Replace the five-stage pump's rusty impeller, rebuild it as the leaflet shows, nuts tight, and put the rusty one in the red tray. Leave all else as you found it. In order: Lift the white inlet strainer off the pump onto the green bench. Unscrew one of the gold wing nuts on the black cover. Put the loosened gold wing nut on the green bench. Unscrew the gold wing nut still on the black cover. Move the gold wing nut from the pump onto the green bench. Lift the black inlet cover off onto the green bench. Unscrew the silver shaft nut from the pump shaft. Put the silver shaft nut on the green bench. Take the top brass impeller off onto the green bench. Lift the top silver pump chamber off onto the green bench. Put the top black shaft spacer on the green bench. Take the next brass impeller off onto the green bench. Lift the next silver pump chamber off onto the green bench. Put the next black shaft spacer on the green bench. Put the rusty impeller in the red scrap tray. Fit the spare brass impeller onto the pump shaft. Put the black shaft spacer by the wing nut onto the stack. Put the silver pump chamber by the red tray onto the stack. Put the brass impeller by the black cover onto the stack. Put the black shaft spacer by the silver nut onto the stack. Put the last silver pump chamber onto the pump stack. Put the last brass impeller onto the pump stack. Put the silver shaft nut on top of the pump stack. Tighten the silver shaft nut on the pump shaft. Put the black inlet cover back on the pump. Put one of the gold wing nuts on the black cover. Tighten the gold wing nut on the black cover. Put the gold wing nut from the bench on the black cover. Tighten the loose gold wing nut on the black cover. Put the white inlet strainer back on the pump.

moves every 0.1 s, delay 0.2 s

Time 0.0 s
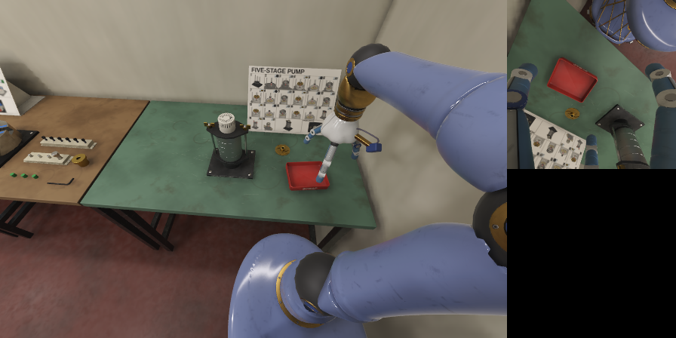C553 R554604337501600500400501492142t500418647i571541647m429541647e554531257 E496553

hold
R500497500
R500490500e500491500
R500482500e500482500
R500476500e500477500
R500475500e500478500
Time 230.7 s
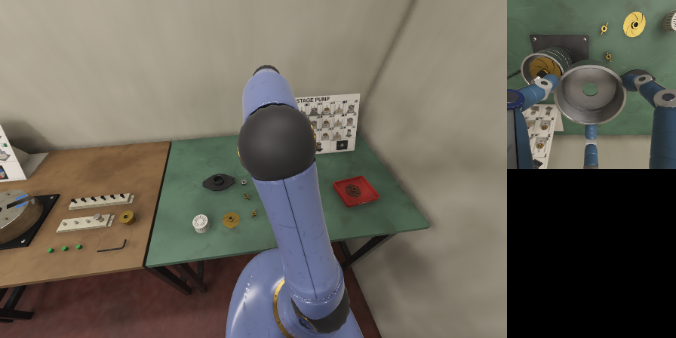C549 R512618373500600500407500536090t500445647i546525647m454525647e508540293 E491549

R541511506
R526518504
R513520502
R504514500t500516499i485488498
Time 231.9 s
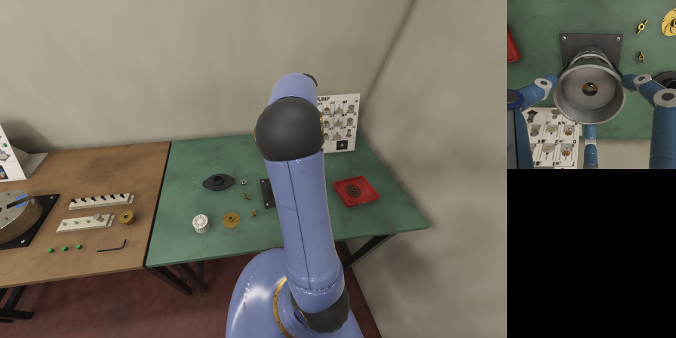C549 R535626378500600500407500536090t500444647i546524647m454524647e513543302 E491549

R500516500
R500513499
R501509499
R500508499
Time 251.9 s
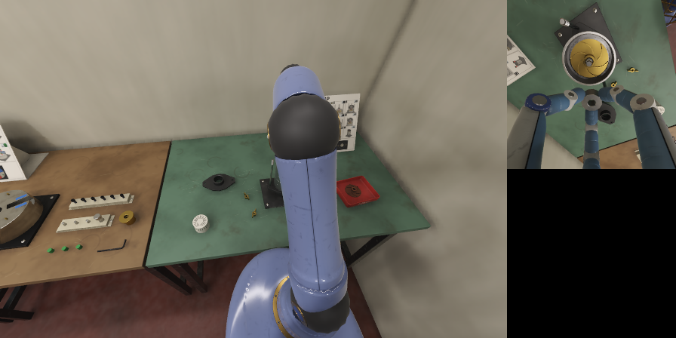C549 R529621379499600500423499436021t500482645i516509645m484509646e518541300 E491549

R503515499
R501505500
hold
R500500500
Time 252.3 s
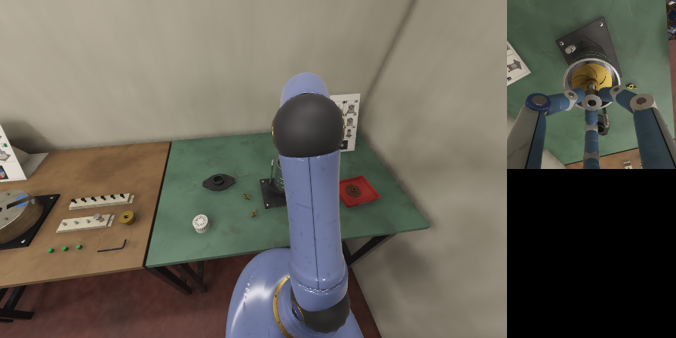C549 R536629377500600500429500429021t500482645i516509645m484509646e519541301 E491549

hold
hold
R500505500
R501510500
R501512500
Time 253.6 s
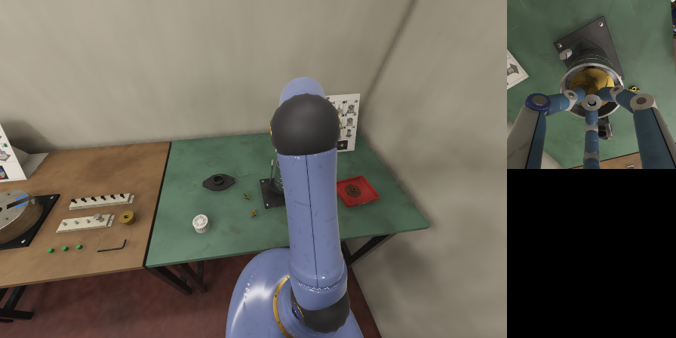C549 R536634377500600500422500437021t500482645i517509645m484509646e518543303 E491549

R500500500500556500500
R500500500500556500500e485506503
R500500500500556500500
R500500500500556501500
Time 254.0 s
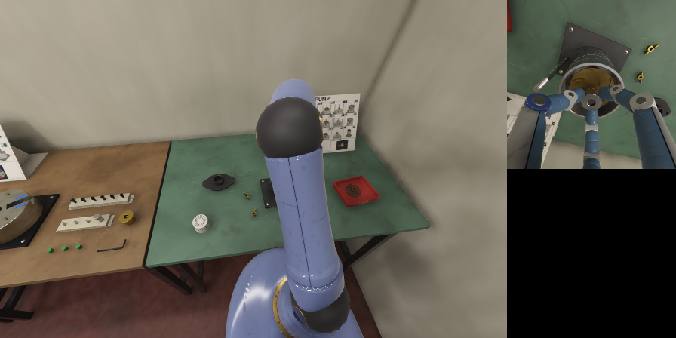C549 R536634377500600500401500512020t500482645i517508645m485509645e513544304 E491549

R500500500500555501500i477489487m521487487e483508504
R500500500500555500500
R499500500500556500500
R500500500500556500500e482512504
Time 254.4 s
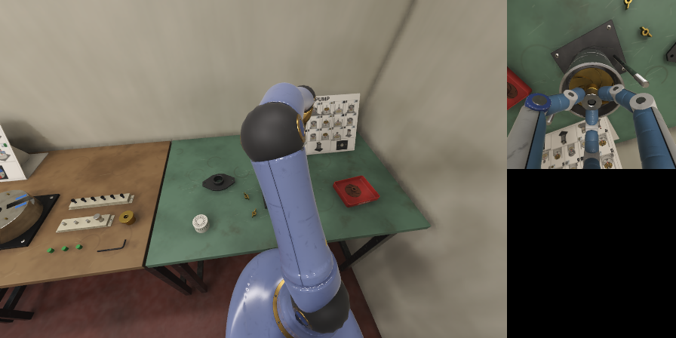C549 R536634377500600500440500580020t500482645i517508646m485509645e506547305 E491549

R500500500500556500500
R500500500500556500500
R500500500501555501500e482515506
R500500501501555500500
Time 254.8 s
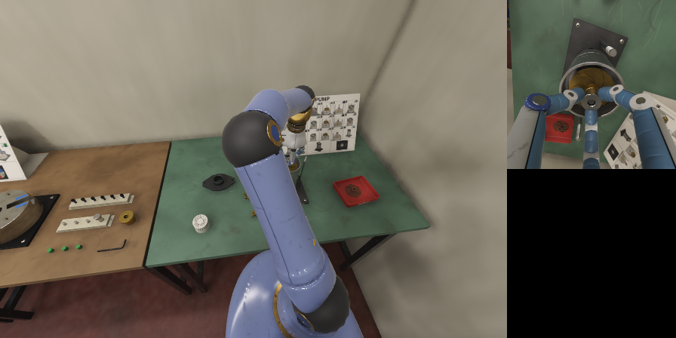C549 R536634377500600500517500599020t500482646i516509646m484509646e499552307 E491549

R500500501500556500500
R501500501500556501500e485517508
R501500500500555501500
R500500500500555500500
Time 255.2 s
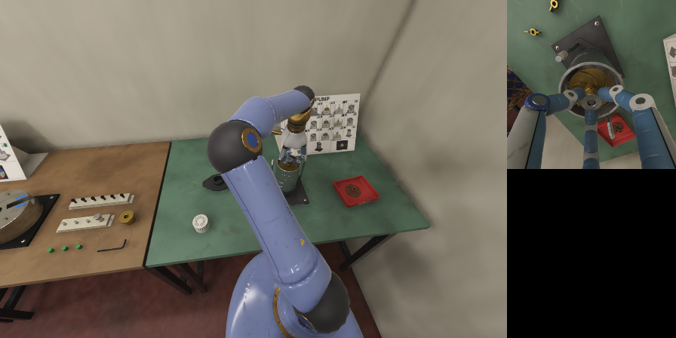C549 R536634377500600500588500547020t500482646i516509646m484509646e490560310 E491549

R501500501500556500500e487520507
R501500501500556500500
R500499501501556500500
R501500501501556500500e489519507
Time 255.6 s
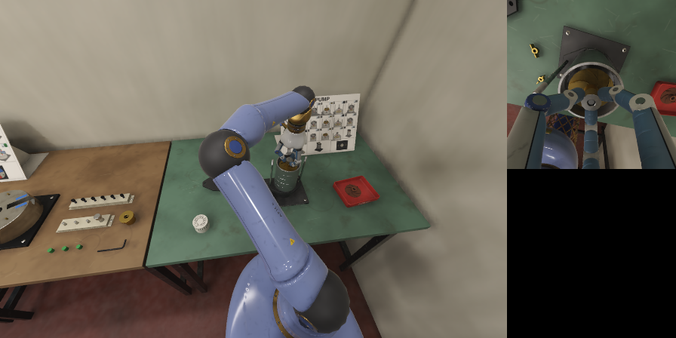C549 R536634377500600500595500469020t500482646i516509646m484508646e485568313 E491549

R501500500500556501500
R501499501500556501500e493519509
R501499501500555500500
R501499501500552500500
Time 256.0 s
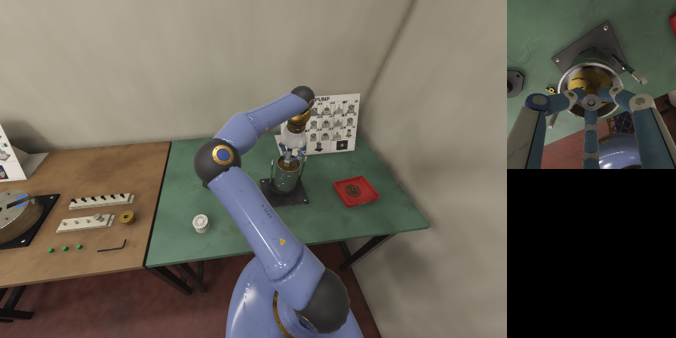C549 R536634377500600500553500415020t500482645i516509646m484509646e482573315 E491549

R501499501500533500500
R501499500500513500500
hold
hold
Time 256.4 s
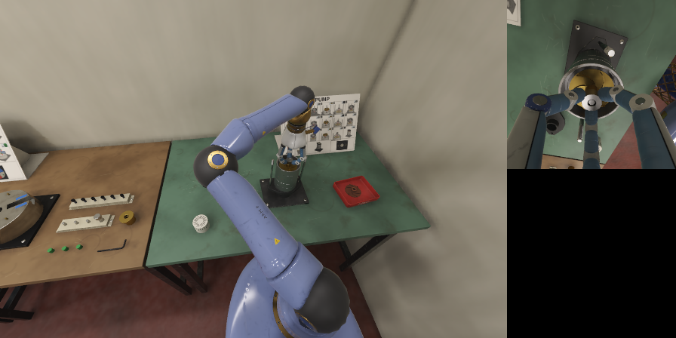C549 R536634377500600500487500401020t500482645i516509646m484509646e480579317 E491549

R501499501501501500500t500512494i483491490m518491490e500503501
R501499501501502500500t500504498i494497497m506497497
Rt500499500i501500500m499500500
Rt500498500i501500500m499500500
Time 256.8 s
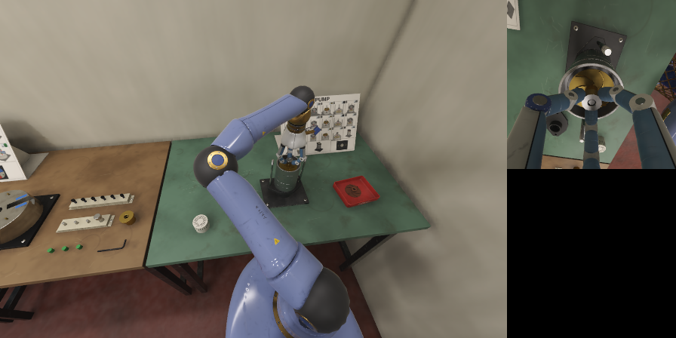C549 R536634377500600500484500401021t500482645i516509646m484510646e480580318 E491549

R500500500500497500500t500498500i501500500m499500500
R500500500500490500500t500497500i501501500m499500500
R500500500499473500500t500495500i504503499m496502499
R500500500499456500500t500495501i505503500m495503500e504487496
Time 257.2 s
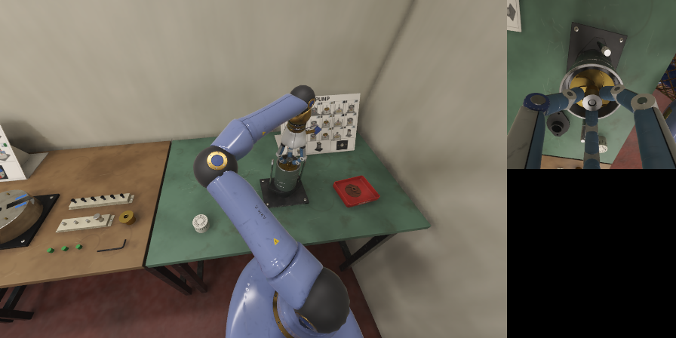C549 R536634377500600500487500401026t500480646i518510646m481511647e480579317 E491549

R501500499500446499500t500496501i504502500
R500500499500445499500e505484493
R500500499500445499500
R500500500500445500500t500499500
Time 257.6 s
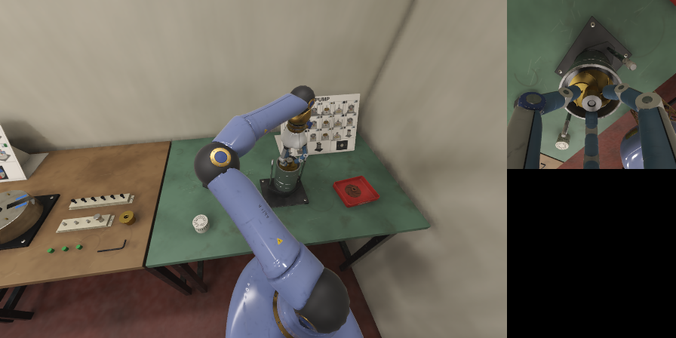C549 R536635377500600500548500412036t500474646i523513646m477513646e482573315 E491549

R500499500500444500500e510482493
R500499500500444500500
R499500500500445499500
R500500500500445499500e512483493
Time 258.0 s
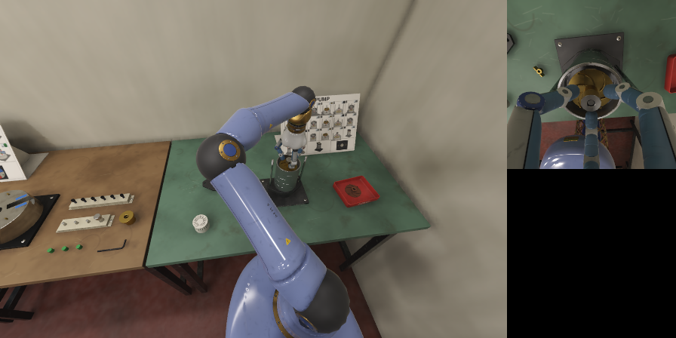C549 R536634377500600500593500464037t500474646i523513646m476514647e485567313 E491549

R500499500500445500500
R500500500500445500500e514484494
R500500500500445500500
R500500500500445499500
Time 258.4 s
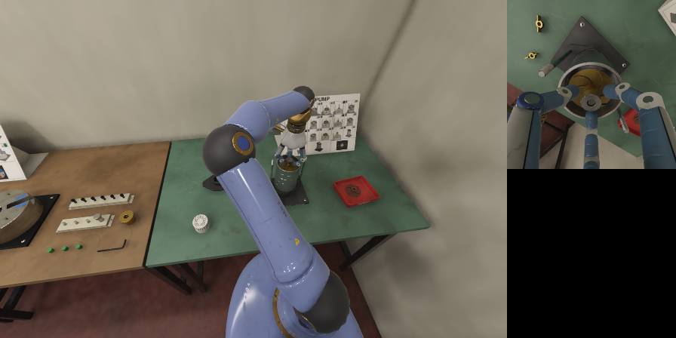C549 R536634377500600500586500551037t500473646i523513646m476514647e492558309 E491549

R500499500500445499500e516486494
R500499500500445500500
R499500500499444500500
R500500500500444500500e516489496
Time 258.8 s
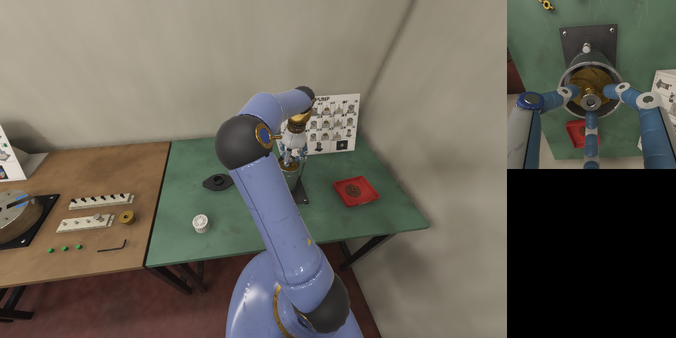C549 R536634377500600500533500594037t500473646i523513646m476514647e497553307 E491549

R500500500500445500500
R500500499500445499500
R501499500500445499500
R500499500500445500500e514493497
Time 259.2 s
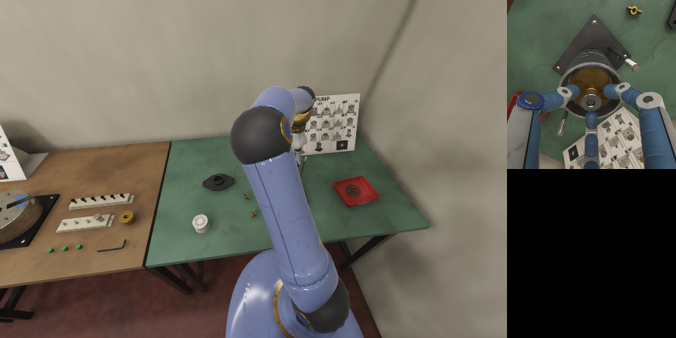C549 R535634377499600500455500589037t500473646i523513646m476514647e504548306 E491549

R500500500500445500500
R499500500500445500500
R500500499500445500500
R500499500500445500500e511496498
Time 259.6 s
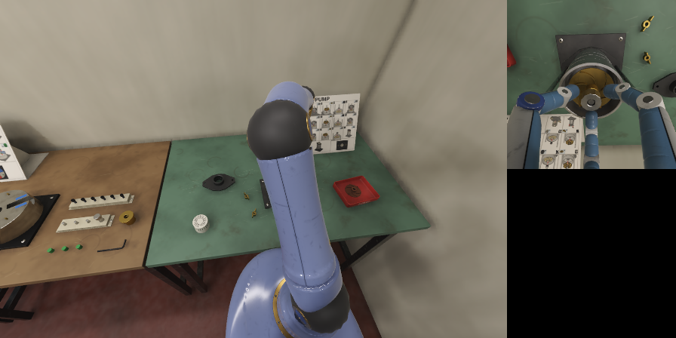C549 R536634377500600500405500530037t500473646i523513646m476514647e511545304 E491549

R500500500500445500500
R499500500500448500500
R500500500500467500500
R500500500500487500500
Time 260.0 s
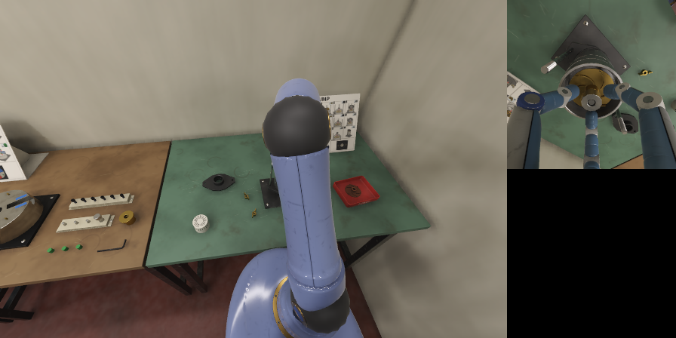C549 R536634377500600500412500452037t500473646i523513646m476514647e517543303 E491549

hold
hold
Rt500502500i498499500m502499500
Rt500508500i494497500m507496500
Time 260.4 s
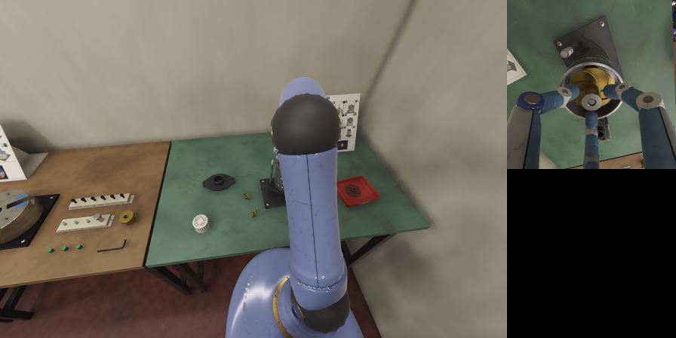C549 R536634377500600500430500428037t500473646i523513646m476514647e519542303 E491549

Rt500512500i490495500m510494500
Rt500511500i490495500m510494500
Rt500501499i498499499m503498499
R500500499t500508495i490493493m510494493
Rt500515491i481488487m518489487
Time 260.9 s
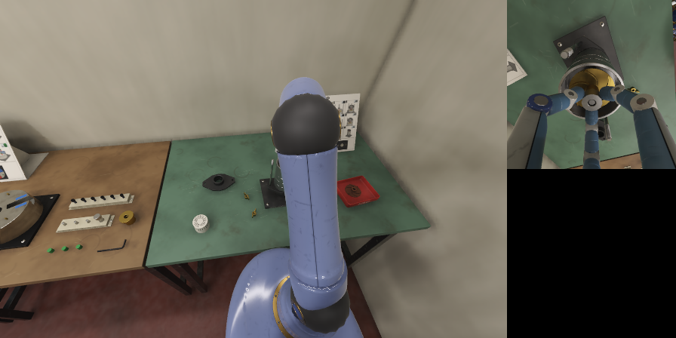C549 R536634377500600500430500429023t500481648i517511648m483510648e519542303 E491549

Rt500513493i485491491m514492491
R500499500501504500500t500512494i487492492m513493492
R500498500500523500500t500511494
R500498499500543500500e489503501
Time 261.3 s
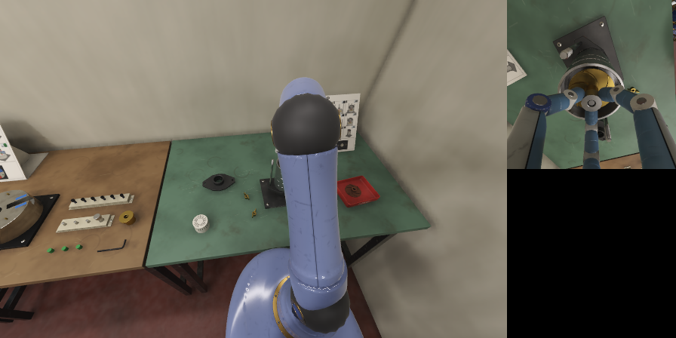C549 R536634377500600500430500429021t500481646i516509646m484509646e519542303 E491549

R500499499500553500500t500512494i485491492m514491492
R500498499500555500500t500514493i483490490m516490490
R500498499500556500500t500516492i481489489m518489489e486505502
R500498500500556500500t500517492i480489488m520488488
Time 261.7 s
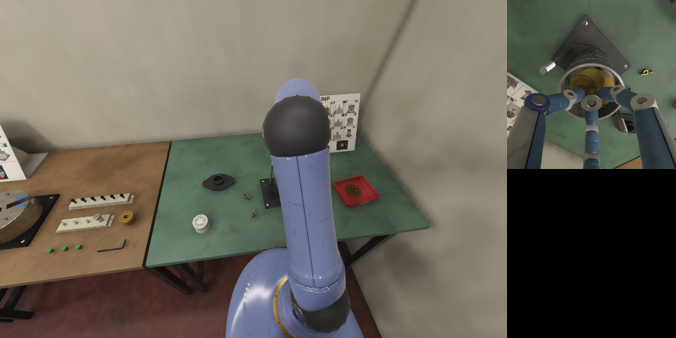C549 R536635377500600500404500472021t500481646i517509645m484509645e515543303 E491549

R500498499500555500500m519488488
R500498499500555501500t500517491e484507503
R500498499500556501500
R500498500500556500500
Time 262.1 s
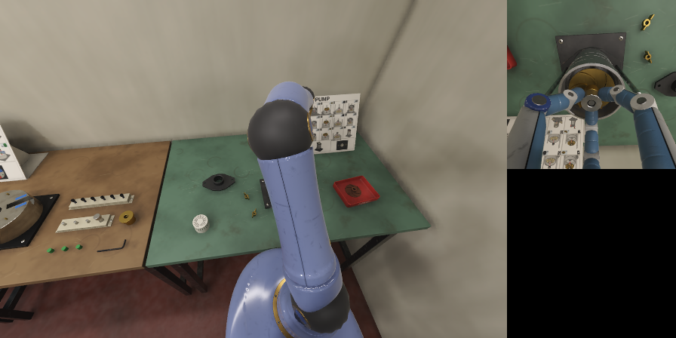C549 R536635377500600500419500558021t500482646i516509645m484509645e508546304 E491549

R500498500500556500500e482511504
R500498500500556500500
R500498500500556500500
R500498500500556500500e482513505
